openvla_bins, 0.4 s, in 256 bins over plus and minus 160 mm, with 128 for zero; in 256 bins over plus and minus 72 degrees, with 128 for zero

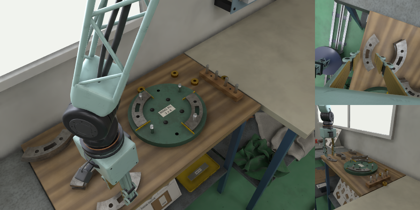R -104 234 741, 5 66 75, -74 -48 47, 58. Base. Camera 1585, -5 -67 -74

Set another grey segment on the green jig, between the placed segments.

129 143 144 128 128 128 84 128 128 128
